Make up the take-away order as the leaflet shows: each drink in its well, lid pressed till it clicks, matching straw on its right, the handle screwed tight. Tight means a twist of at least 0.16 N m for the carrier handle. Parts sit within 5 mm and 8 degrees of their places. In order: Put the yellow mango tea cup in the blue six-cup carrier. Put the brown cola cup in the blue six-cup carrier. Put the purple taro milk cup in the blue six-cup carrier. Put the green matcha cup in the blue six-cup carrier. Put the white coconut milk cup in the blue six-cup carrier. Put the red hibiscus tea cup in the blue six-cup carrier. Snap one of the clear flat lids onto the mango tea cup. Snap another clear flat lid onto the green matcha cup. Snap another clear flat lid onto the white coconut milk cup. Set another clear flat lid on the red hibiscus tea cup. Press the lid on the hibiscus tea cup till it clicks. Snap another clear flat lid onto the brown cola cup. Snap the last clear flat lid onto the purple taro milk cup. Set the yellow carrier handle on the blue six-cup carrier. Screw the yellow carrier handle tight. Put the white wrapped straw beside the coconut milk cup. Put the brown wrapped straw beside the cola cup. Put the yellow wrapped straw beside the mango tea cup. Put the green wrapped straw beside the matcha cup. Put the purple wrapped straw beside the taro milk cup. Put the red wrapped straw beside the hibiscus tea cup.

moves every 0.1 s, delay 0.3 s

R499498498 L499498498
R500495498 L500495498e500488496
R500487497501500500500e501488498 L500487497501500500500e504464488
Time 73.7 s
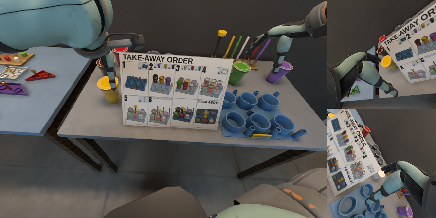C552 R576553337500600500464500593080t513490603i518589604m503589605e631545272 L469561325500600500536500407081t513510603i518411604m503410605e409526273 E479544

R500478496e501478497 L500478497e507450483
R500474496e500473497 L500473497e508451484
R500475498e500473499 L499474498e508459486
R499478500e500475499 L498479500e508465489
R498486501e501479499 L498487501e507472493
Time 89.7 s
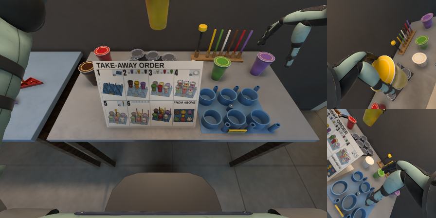C556 R574554329500600500475500597080t513490603i518589604m503589605e631538261 L497538384500600500461500408081t511505604i518410602m502411604e446518306 E500552

B506484458
B505488469
B503493482
hold
hold
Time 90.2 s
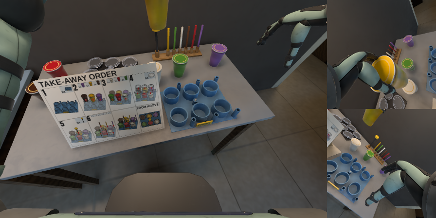C557 R573554329500600500475500597080t513490603i518589604m503589605e630538261 L496538384500600500461500408081t511505604i518410602m503412604e444518306 E500552

hold
hold
hold
L507509496500499500500
L512522493500498500500
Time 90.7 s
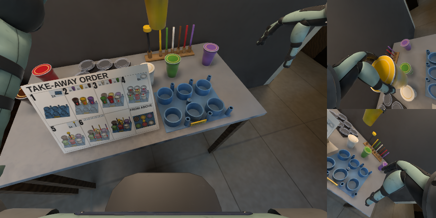C556 R573554329500600500475500597080t513490603i518589604m503589605e631538262 L496538384500600500461500408081t511504604i518410602m502412604e446518306 E500552

L515532490500498500500
L517539489500498500500
L520542489500497500500
L522543489500497500500
L523544488500497500500
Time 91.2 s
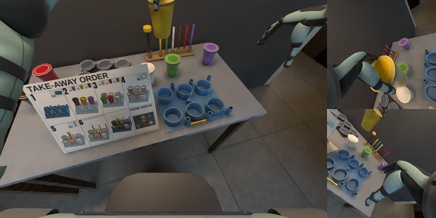C556 R573554329500600500475500597080t513490603i518589604m503589605e631538261 L501547383500600500463500407081t511505604i518410602m502411604e444522308 E500552

L523544488500497499500e511517503
L521543489500497499500
L521543489500497500500
L521543488501498500500
L521542489501498500500
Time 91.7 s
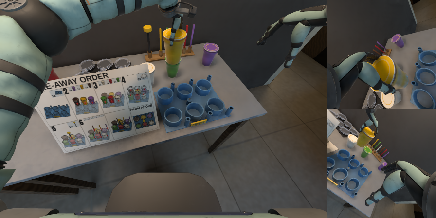C556 R574554329500600500475500597080t513490603i518589604m503589605e631538261 L514573377500600500468500405080t511504604i519411602m502412604e446532310 E500552

L520538490500497500500
L517533491
L512524492500498500500
L507514494
L502506497
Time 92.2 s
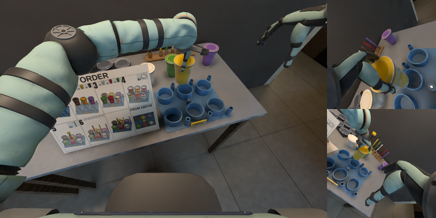C556 R573554329500600500475500597080t513490603i518589604m503589605e631538261 L526598372500600500473500404081t511504604i519410602m502411604e457544311 E500552

hold
hold
hold
L499496498
hold
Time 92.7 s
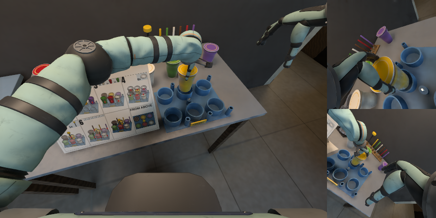C556 R573554329500600500475500597080t513490603i518589604m503589605e631538262 L530606371499600500475500403080t511504604i519411602m502411604e461549310 E500552

hold
hold
hold
L499496499
hold
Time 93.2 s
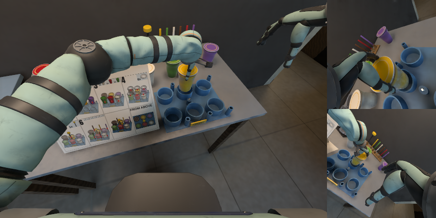C556 R573554329500600500475500597080t513490603i518589604m503589605e631538262 L531606371499600500475500403081t511504604i519410602m502411604e461549310 E500552

hold
hold
hold
hold
hold
L500504497
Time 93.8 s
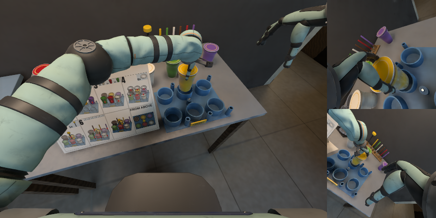C556 R573554329500600500475500597080t513490603i518589604m503589605e631538262 L531606371499600500475500403080t511504604i519410602m502411604e461549310 E500552

L501512496
L500516496
L499518497e506510498
L499517498e506510498
L499514498e506510498
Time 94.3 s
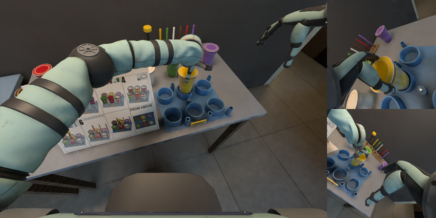C556 R573554329500600500475500597080t513490603i518589604m503589605e631538262 L531610370499600500475500403080t511503604i519410602m502411604e462551310 E500552

L499511498
L499506498
L498502498
L498499498
hold
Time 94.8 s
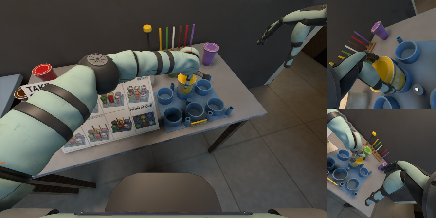C556 R573554329500600500475500597080t513490603i518589604m503589605e631538261 L531620370499600500475500403081t511504604i519410602m502411604e464555308 E500552

hold
Lt499497501i500498499m500499500
Lt499512498i502492496m500487497
Lt499513497m500485496
Lt499513496i502489495m501485495
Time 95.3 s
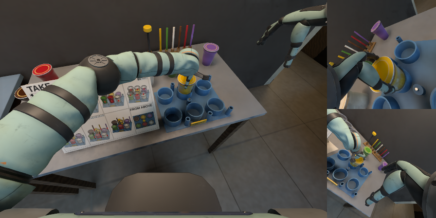C556 R573554329500600500475500597080t513490603i518589604m503589605e631538262 L531620370500600501475500403080t511503604i519410602m502411604e464556309 E500552

L499499499t499513494i501489495m500494499
Lt500511494i499496499m501501502
Lm501504503
Lt500504498m501504503
hold
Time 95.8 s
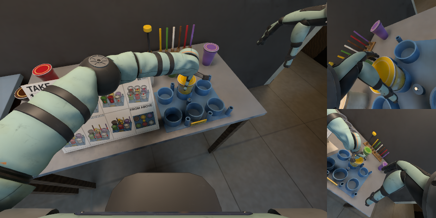C556 R573554329500600500475500597080t513490603i518589604m503589605e631538262 L531620370499600500475500403081t509522598i521395595m502395600e464556308 E500552

hold
Lt500503498
Li500500501
L499496498t502496502i498509505m501506500
L499485498t503497501i498503501m500499496
L496473500t500499499i498500498m500496494
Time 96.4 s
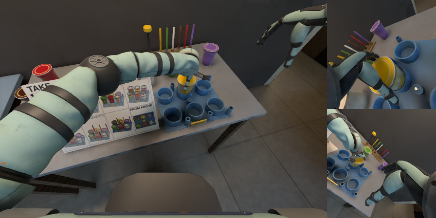C556 R573554329500600500475500597080t513490603i518589604m503589605e631538262 L531620370499600500475500403081t510523597i520397597m503399603e464556309 E500552

L483469504500498499500m500496495
L468470508500497499500t499502498
L458475511500496500500t502501499i500499499
L452481513500496500500e465486504
L450485514499496500500e466488502
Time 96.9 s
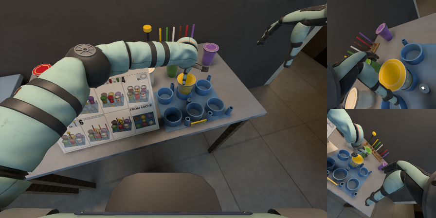C556 R573554329500600500475500597080t513490603i518589604m503589605e631538262 L524608372500600501478501403081t511522597i517399597m503398598e456549311 E500552

L451485515499496500500
L451486514500496500500
L450486514500496500500
L450486514500497500500
L450485515500496501500
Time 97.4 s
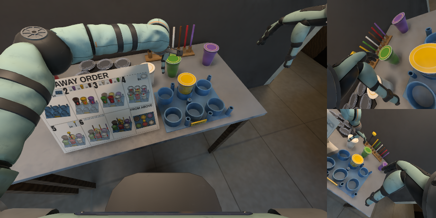C556 R573554329500600500475500597080t513490603i518589604m503589605e631538262 L501601380500600500484500401081t513522596i517399597m503398598e440544312 E500552

L451485515500496501500
L451486514500496500500
L450487513500496500500e481496494
L450487511500496500500e482494493
L449488509500496500500
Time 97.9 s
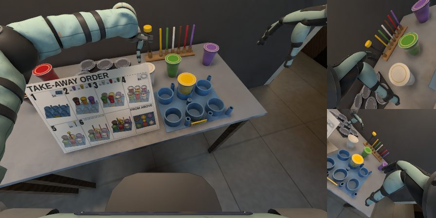C556 R574554329500600500475500597080t513490603i518589604m503589605e631538262 L475593388500600501491501400081t513522596i517399597m503398598e424541309 E500552

L448491506500496500500
L447493503500496500500
L447495500500496500500
L448497496500496500500
L448500492500496500500
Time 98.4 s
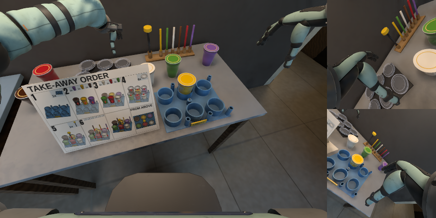C556 R574554329500600500475500597080t513490603i518589604m503589605e631538262 L444588394500600500499500400081t513522596i517399597m503398598e410540304 E500552

L448502489500496500500
L449504486500496500500
L451506483500496501500e477500481
L453508480500497501500e477500479
L453509477500496500500e477501478
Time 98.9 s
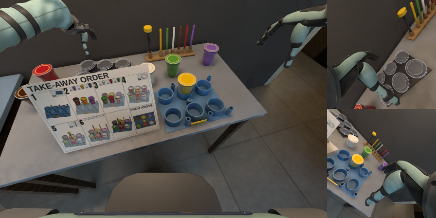C556 R574554329500600500475500597080t513490603i518589604m503589605e632538262 L418589391501600500506500400081t513522596i517399597m503398598e399541297 E500552

L454510476500496500500
L455511476500496500500
L456511476500496500500
L456511475499496500500
L455512475499496500500
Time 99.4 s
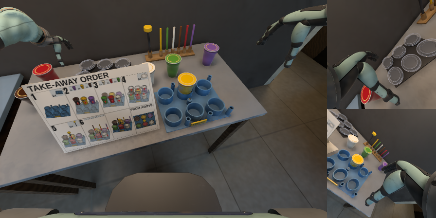C556 R574554329500600500475500597080t513490603i518589604m503589605e632538262 L392594380500600501513501401081t513522596i517399597m503398598e385541285 E500552

L455512475500496500500
L456511475500496500500
L456511475500497500500
L456511476500497500500
L460509478500496500500
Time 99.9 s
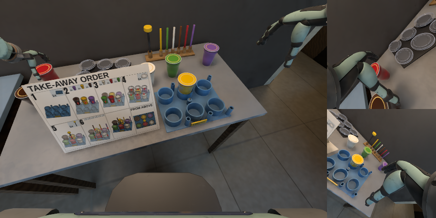C556 R574554330500600500475500597080t513490603i518589604m503589605e632538262 L365602365500600500521500402081t513522596i517399597m503398598e376543270 E500552

L466508480500496500500
L475506485
L483503490500499501500
L492501495
L498499497
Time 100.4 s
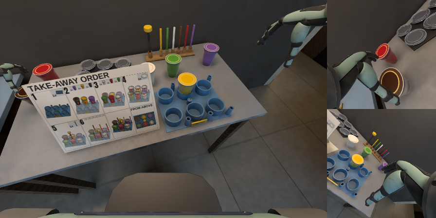C556 R574554330500600500475500597080t513490603i518589604m503589605e632538262 L346608355501600500526500404081t513522596i517399597m503398598e373545265 E500552

hold
L501498499
hold
hold
hold
hold
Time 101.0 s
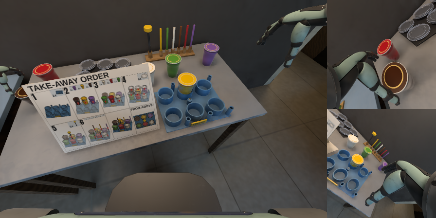C556 R574554330500600500475500597080t513490603i518589604m503589605e632538262 L343609353500600500527500404081t513522596i517399597m503398598e373546264 E500552

L502498499
L503498500
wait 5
L501508497e501501502
L501518495
L501523496
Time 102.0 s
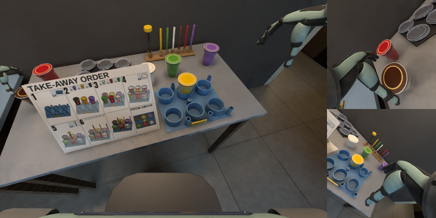C556 R574554330500600500475500597080t513490603i518589604m503589605e632538262 L343609354500600500527500404081t513522596i517399597m503398598e373546264 E500552

L501524498
L501519499
L500512499
L501504499
hold
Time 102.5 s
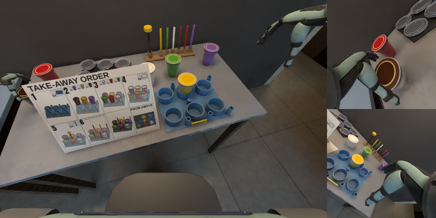C556 R574554330500600500475500597080t513490603i518589604m503589605e632538262 L344620352500600500527500404081t513522596i517399597m503398598e373551266 E500552

hold
L501498499
Lt502502500i501506504m500505505
Lt504496503i501510505m500511504
Lt505489507i501514506m500515504
Lt499487506i500515504m500515503
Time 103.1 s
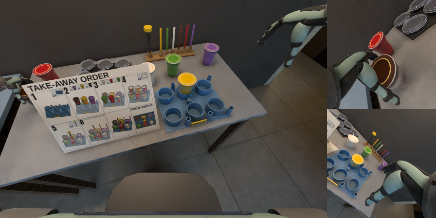C556 R574554330500600500475500597080t513490603i518589604m503589605e632538262 L344622352500600500527500404081t513522596i518399597m503398598e374552266 E500552

Lt494484505i499506503m500513502
Lt491483503i499513503m500512502
Lt491482503i500515503m500514501
Lt493480502m500515500
Lt495476502i500512502
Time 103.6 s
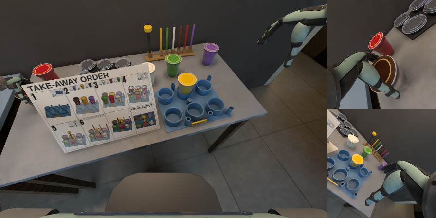C556 R574554330500600500475500597080t513490603i518589604m503589605e632538262 L344622353500600500527500404081t515514602i518412602m503414603e374552266 E500552

Lt498473502m500514499
Lt500475503i499511502m500515499
Lt502478503i498512502m500516499
hold
L500497499
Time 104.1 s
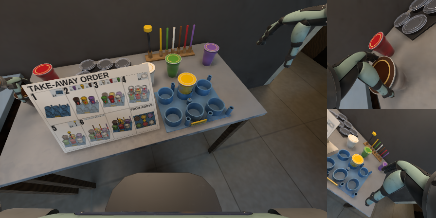C556 R574554330500600500475500597080t513490603i518589604m503589605e632538262 L344622353500600501527501404081t506508602i519414603m503415604e373552266 E500552

L500486499
L500471500
L501455499
L502445498
L502446498
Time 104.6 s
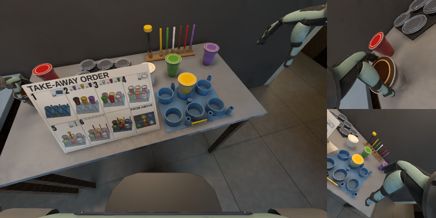C556 R574554330500600500475500597080t513490603i518589604m503589605e632538262 L344619352500600500527500404081t508508603i518413603m503414604e373549264 E500552

L501452498
L501464499
L501475500
L501486500
L501493499
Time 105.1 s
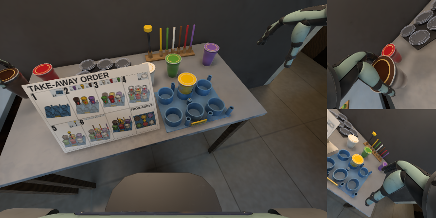C556 R574554330500600500475500597080t513490603i518589604m503589605e632538262 L343594352500600500527500404081t508508603i518411602m503412603e372539261 E500552

hold
hold
hold
hold
B501497501
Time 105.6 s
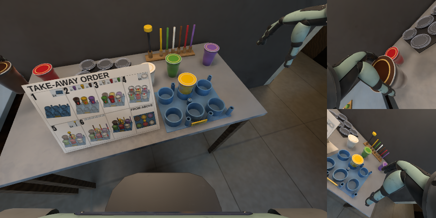C556 R574554330500600500475500597080t513490603i518589604m503589605e632538262 L344590352500600500527500404081t508508603i518411602m503412603e373538260 E500552

B504490505
B509480511
B514470516
B518461521
B521454525
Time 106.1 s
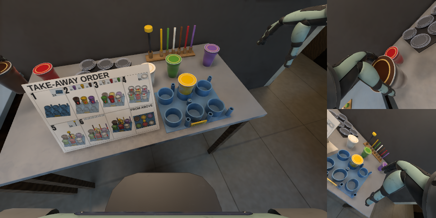C556 R574553330501600500475500597080t513490603i518589604m503589605e633538261 L344591353500600500527500404081t508508603i518411602m503412603e374538261 E500552

B524448528
B527443531
B528441532
B528442532
B527444531
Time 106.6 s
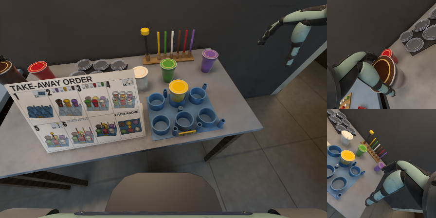C556 R574554330500600500475500597080t513490603i518589604m503589605e632538262 L344590353500600500527500404081t508508603i518411602m503412603e373538261 E500552

B525447529
B522452526
B519459522
B515468518
B510477513
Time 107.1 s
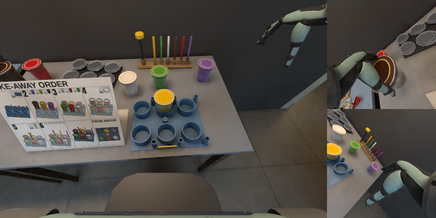C556 R573554329500600500475500597080t513490603i518589604m503589605e631538261 L343590352500600500527500404081t508508603i518411602m503412603e371538260 E500552

B505488507
hold
hold
hold
hold
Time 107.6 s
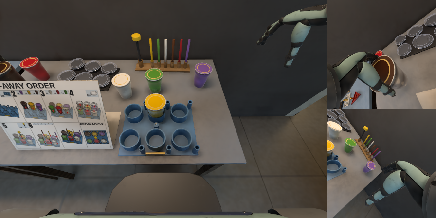C557 R573554329500600500475500597080t513490603i518589604m503589605e630538261 L343590352499600500527500404081t508508603i518411602m503412603e371538259 E500552

hold
hold
hold
hold
hold
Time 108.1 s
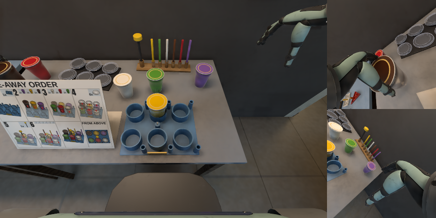C556 R574554330500600500475500597080t513490603i518589604m503589605e632538262 L344590352500600500527500404081t508508603i518411602m503412603e373538260 E500552

L512496507
L524495517
L534494525
L541494530
L544494532
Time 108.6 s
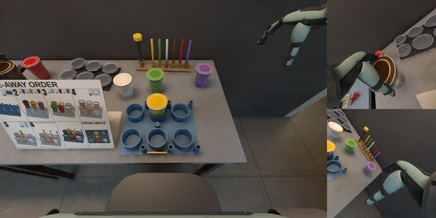C556 R574553330500600500475500597080t513490603i518589604m503589605e632538262 L347590355500600500527500404081t508508603i518411602m503412603e373539262 E500552

L543494532
L543494532
L543494532
L544494532
L545494531e528502533
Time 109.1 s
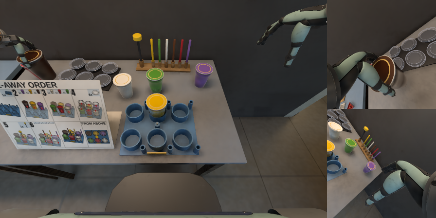C556 R574554329500600500475500597080t513490603i518589604m503589605e632538262 L371589374500600500527500404081t508508603i518411602m503412603e381541278 E500552

L546493528e530499531
L548493525e531499528
L551493518e528498523
L552494509e521498515
L553493499e514494509
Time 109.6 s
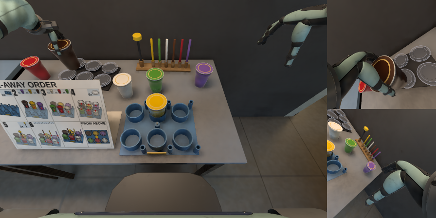C556 R574554329500600500475500597080t513490603i518589604m503589605e632538261 L395587391500600500527500404081t508508603i518411602m503412603e395541294 E500552

L552494489e507493504
L549493479e501491500
L545494470e495489494
L540495463e493489493
L536495459e493490493
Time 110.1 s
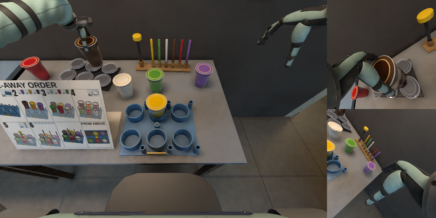C556 R574554329500600500475500597080t513490603i518589604m503589605e632538261 L421586391499600500527501404081t508508603i518411602m503412603e401539298 E500552

L534495456e493488492
L532496455499501499500e496489493
L531497455e498489495
L531500455
L531503455
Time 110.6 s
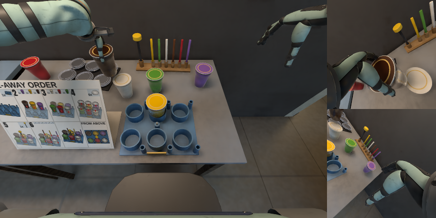C556 R574554329500600500475500597080t513490603i518589604m503589605e632538261 L444584368500600502527502404081t508508603i518411602m503412603e396531293 E500552

L531508456
L529516458
L526523462
L519530472
L512533481
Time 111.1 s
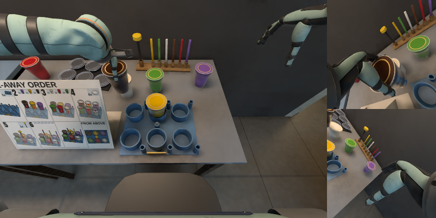C556 R574554329500600500475500597080t513490603i518589604m503589605e631538262 L459587347500600502526502404081t508508603i518411602m503412603e397528293 E500552

L505528489
L501519495
L500508497
hold
hold
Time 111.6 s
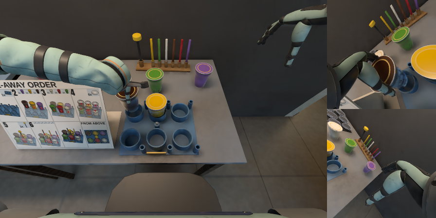C556 R574554329500600500475500597080t513490603i518589604m503589605e631538261 L467605336500600501526501404081t508508603i518411602m503412603e404536300 E500552

hold
hold
L499498499
hold
hold
hold
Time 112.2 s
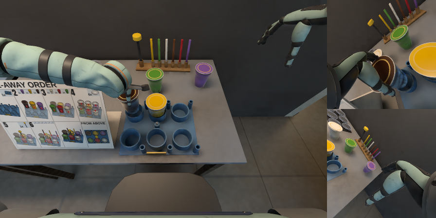C556 R574554329500600500475500597080t513490603i518589604m503589605e631538262 L467606336500600500526500404081t508508603i518411602m503412603e404536300 E500552

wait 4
L498497499
hold
hold
hold
L500505497
L501513497
